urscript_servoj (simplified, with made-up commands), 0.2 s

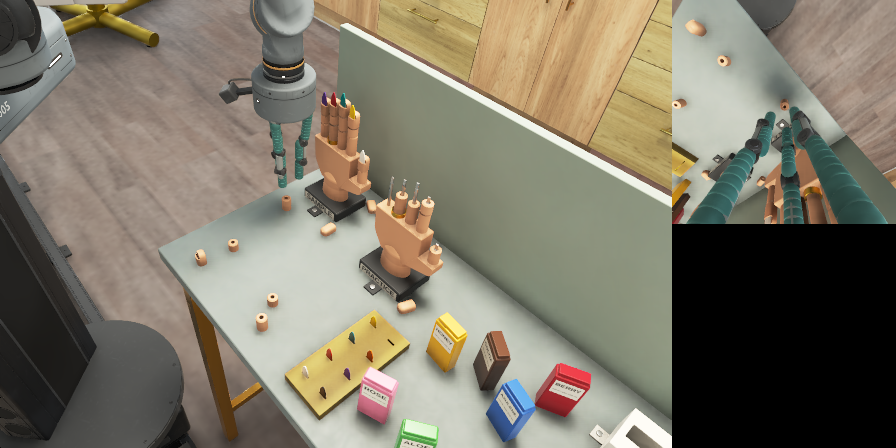R joints 19 -58 53 110 -5 20 -13, 482 171 91, 0 0 -100, -73 68 0, 27. Torso joints 877. Base. Camera 625 -529 682, -5 70 -71, 99 11 4
servoj([0.3363, -1.0202, 0.9266, 1.9172, -0.0878, 0.3432, -0.2263])
rq_move(201)
set_torso([0.877])
set_base([0.000, 0.000, 0.0000])

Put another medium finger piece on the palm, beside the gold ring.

servoj([0.3322, -1.0265, 0.9746, 1.9076, -0.0775, 0.2987, -0.1947])
set_base([0.000, 0.000, -0.0002])
